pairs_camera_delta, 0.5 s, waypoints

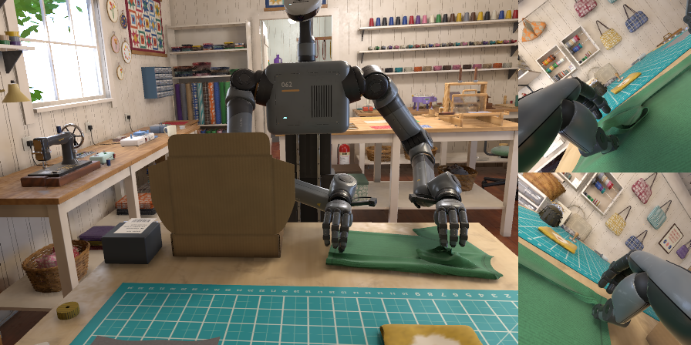R 207 183 1010, -14 92 -36, -27 -39 -88, 28, tips 17 24 123, 26 69 124, 6 69 124, -15 69 121. L 466 176 993, -15 92 -37, 26 40 88, 39, tips 17 -18 124, 26 -73 125, 6 -74 124, -15 -73 121. Base. Camera 470, -4 -97 -24

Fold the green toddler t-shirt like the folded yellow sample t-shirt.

R: position x=+10 y=-38 z=+27 rotation rx=+12.2 ry=+0.3 rz=-4.0 grip=+1 thumb thumb_x=+0 thumb_y=+1 thumb_z=+0 index index_x=+0 index_y=-1 index_z=+0 middle middle_x=+0 middle_y=+0 middle_z=+1 ring ring_x=+0 ring_y=-1 ring_z=+0 | L: position x=+11 y=-39 z=+28 rotation rx=+11.9 ry=+0.3 rz=-3.9 grip=-2 thumb thumb_x=+0 thumb_y=-2 thumb_z=+0 index index_x=+0 index_y=+0 index_z=+0 middle middle_x=+0 middle_y=-1 middle_z=+0 ring ring_x=+0 ring_y=+0 ring_z=-1 | base forward=+0 left=+0 turn_left=+0.0
